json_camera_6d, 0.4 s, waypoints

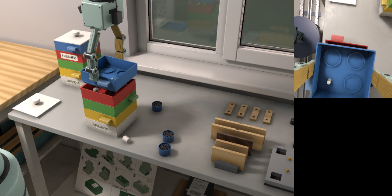R -136 -103 1140, 0 84 54, 49 -47 74, 139. Base. Camera 739, -3 -85 -52
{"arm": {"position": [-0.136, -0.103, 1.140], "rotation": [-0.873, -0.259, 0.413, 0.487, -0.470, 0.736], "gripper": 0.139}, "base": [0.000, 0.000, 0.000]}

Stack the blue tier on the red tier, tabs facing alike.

{"arm": {"position": [-0.123, -0.094, 1.138], "rotation": [-0.871, -0.236, 0.431, 0.490, -0.469, 0.735], "gripper": 0.135}, "base": [0.000, 0.000, 0.000]}
